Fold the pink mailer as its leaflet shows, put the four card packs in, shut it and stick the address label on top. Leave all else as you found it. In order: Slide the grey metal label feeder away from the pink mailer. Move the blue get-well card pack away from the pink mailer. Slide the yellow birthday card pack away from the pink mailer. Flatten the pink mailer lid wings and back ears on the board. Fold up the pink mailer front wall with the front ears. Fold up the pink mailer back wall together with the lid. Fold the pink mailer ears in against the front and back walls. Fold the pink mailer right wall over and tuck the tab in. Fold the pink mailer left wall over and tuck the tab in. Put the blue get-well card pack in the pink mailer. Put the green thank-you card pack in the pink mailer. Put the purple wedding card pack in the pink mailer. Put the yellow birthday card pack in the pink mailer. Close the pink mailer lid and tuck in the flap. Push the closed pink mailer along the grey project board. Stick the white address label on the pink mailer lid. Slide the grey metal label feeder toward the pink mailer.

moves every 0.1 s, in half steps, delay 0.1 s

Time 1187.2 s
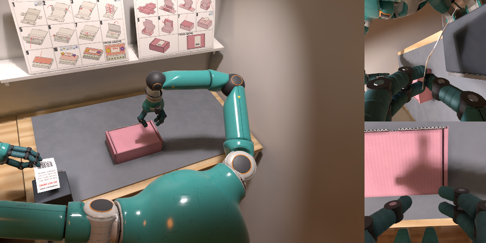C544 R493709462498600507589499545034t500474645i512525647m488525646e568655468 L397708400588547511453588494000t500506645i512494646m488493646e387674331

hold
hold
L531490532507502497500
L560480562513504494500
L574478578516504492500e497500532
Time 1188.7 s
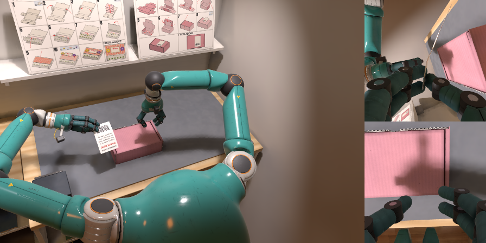C544 R491710461498600507589499545034t500474645i512525647m488525646e566655468 L441704445595527515470592527000t500506645i512494646m488493646e388684361

R446518475 L572538577515502491500e531544576
R448520474500502500500 L572542574516502492500
R451518476 L567540568514502493500
R469512486 L540526543509502496500
R489504494 L513508514504500498500
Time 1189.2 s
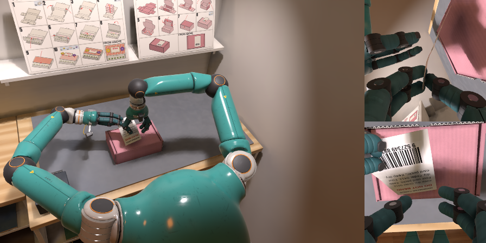C544 R477715454499600507590498544034t500474645i512525647m488525646e551656466 L460714465597517515478589541000t500506645i512494646m488493646e397696382

hold
L499500498
L500500500498500501500
L502496495494508505500
L503492488490516507500
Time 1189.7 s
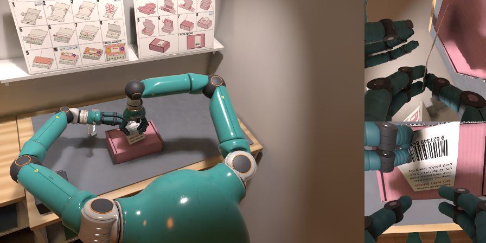C544 R476715453499600507590498544034t500474645i512525647m488525646e549657466 L462715467598516515479588542000t500506645i512494646m488493646e398697384

L505492487488516508500
L503496488490514507500
L501504493
L501512497
L499520503
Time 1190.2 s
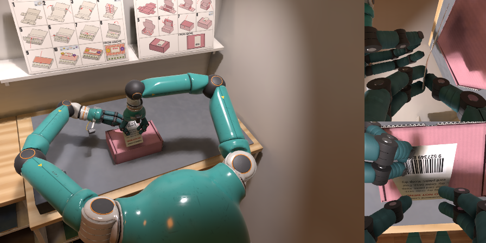C544 R476715453499600507590498544034t500474645i512525647m488525646e549657466 L463714464597522502478590537000t500506645i512494646m488493646e400694388

R500502500 L495522509
R499520503 L493522514
R497540504 L494524516
R497550504 L494524516
R497548504500498500500e493516503 L494522511498500501500i500514493m500511495
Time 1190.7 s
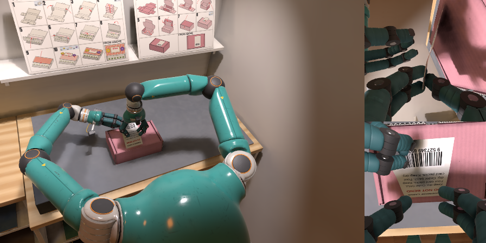C544 R476719454499600507590498545034t500474645i512525647m488525646e549659467 L462720466597522502479590537000t500506645i512494646m488493646e403697391

R499530503 L496514506
hold
hold
hold
R498510501 L501504502491498509500
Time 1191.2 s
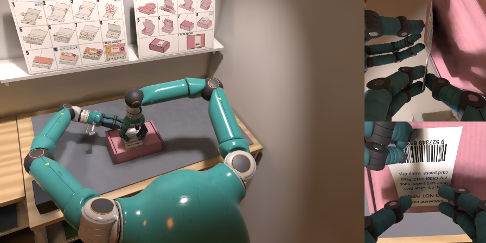C544 R475726454499600507589498545034t500474645i512525647m488525646e548661467 L461723468597523502478591536000t500506645i512494646m488493646e405699393

R499520503 L501510502481496516500
R499526503500502500500 L500510504478494519500
R499526503 L500512504476494520500
R501524502 L502510504476494520500
R502522499 L502512504476494520500
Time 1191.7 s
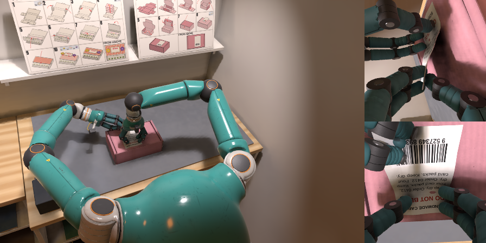C544 R475731455498600507590498544033t500474645i512525647m488525646e548664468 L461726469593537501463591519000t500506645i512494646m488493646e405694394

R502522499 L504514505476494520500
L504514505478496519500
Rt500499501 L505510502485498511500
Rt500501501i500498500
Rt500504499i500496499m500497500 L505504497m500510496
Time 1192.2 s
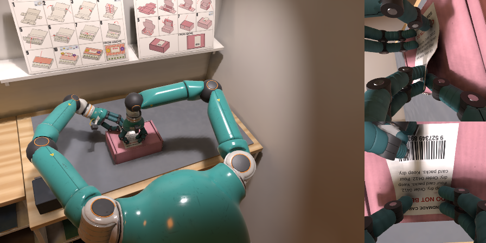C544 R475731455498600507590499544033t500475645i512525647m488526646e548664468 L460728470587550498450587502000t500506645i512494646m488493645e407689397

Rt500507498i500493498m500495499
Rt500506499i500495499m500495500 Lt500488494i500511495m500507497
Ri500498499 L505502497t500496498i500504498m500503499
L506500499t500501500i500499500m500499500
Rt500503500i500501500 L504500500t500502500i500498500m500498500
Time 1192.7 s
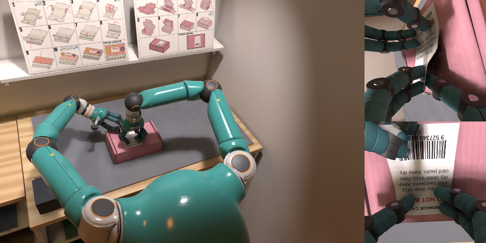C544 R475731455498600507590499544028t500477644i512519645m488526645e548664468 L460728470587550498450587502000t500507645i512494646m488493646e407689397

Rt500501500i500502501m500497501 Lt500500499i500499500m500499500
Rt500500501i500503501m500498501 L504500503t500501500i500499500m500498500
Rt500499501i500503501 L501498506500500500500t500507500i500494500m500493500
Rm500499501 L495498513500494500500t500516501i500485500m500485501
Ri500502501 L491498519500490500500t500518500m500488501
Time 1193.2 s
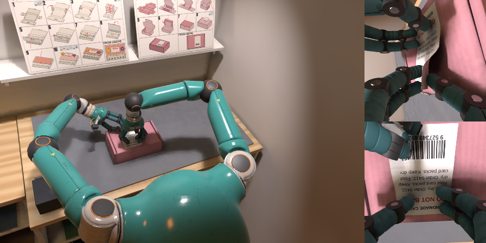C544 R475731455498600507590499544030t500477644i512522646m488525645e548664468 L461728470587550497450587501005t500512645i512490646m488489646e408689398

Rt500498501m500500501 L483500526500486500500t500515499i500491500m500493501
L477504531500484500500i500498500m500499500
Ri500501500 L471506532502480499500t500509498i500498500m500498500
L471504533502478499500t500509498i500496500m500496500
L472502529502478499500t500509499
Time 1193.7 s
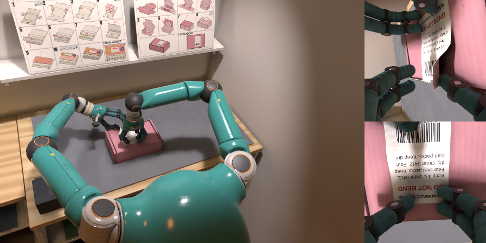C544 R475731455498600507590499544028t500477644i512523646m488522645e548664468 L458727476586550509450586494030t500526644i512479646m488479646e408688397

L469496528503478501500m500497500
L457486522503480501500t500507501
L454478515504482500500t500506502m500499500
L468482506503488501500t500503502
Lt500499502
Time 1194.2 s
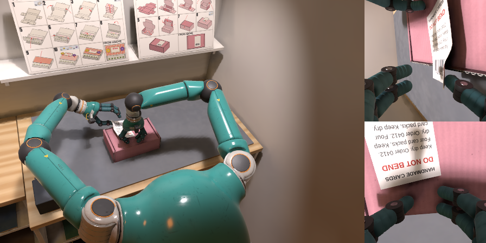C544 R474731455498600507590499544029t500477644i512524646m488522645e548664468 L450723480584550523452587487041t500534645i512475647m488475647e404686393

Lt500496501
Lt500495501
Lt500495500
Lt500495500
hold
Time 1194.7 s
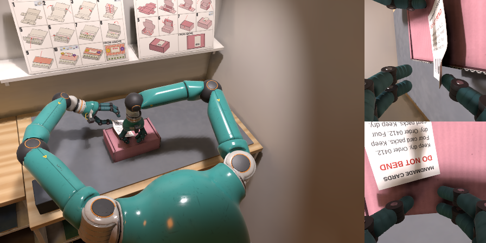C544 R474731455498600507590499544029t500477644i512524646m488522645e548664468 L450723480583550524452586486037t500529646i512475647m488475647e403685392

Lt500497500
Lt500498499
hold
hold
hold
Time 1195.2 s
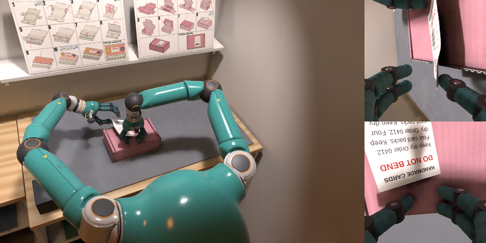C544 R474731455497600507590499544029t500477644i512524646m488522645e548664468 L450723480583550524452587486033t500525645i512475647m488475647e403685392

hold
R505494497t500500501i500498500m500503502 L500496496515502495500
R504470500t500505499i500494499m500499501 L500490491529502491500t500496499i500503499m500503499
R495454513502496499500t500512496i500489497m500493498 L499488487534502488500t500491498i500507498m500507498
R491458524500492500500t500516494i500487496m500488497 L502488486537504489500t500490497i500508498m500508498e477520465
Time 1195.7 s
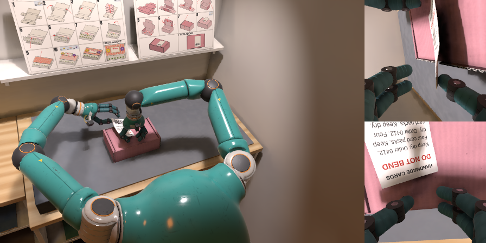C544 R475727455499600507589498545027t500478645i512521646m488523646e548663468 L450721479585543529455590499030t500524645i512476646m488476646e400687389

R493476519t500496502i500503501m500500501 L506496484535506490500t500488496i500510497m500510497
Rm500504502 L511498481533508491500t500493498i500506499m500506499
L513500481529508491500t500495498i500505499m500505499
Lt500497499i500503499m500503499
L501502497504502498500t500494499i500507499m500507499
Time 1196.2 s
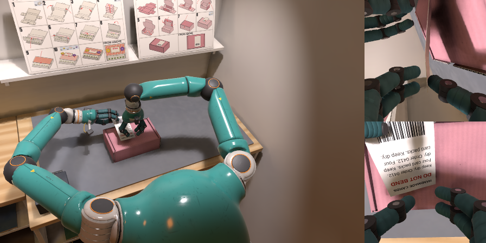C544 R474723458498600506588498548026t500478646i512521646m488521646e548661467 L452720475590526535464589527007t500511641i512486644m488486644e396694381

Lt500496499i500505499m500505499
Lt500510505i500494503m500494503
R500500500 L500500500t500515507
Lt500516506
Lt500511503
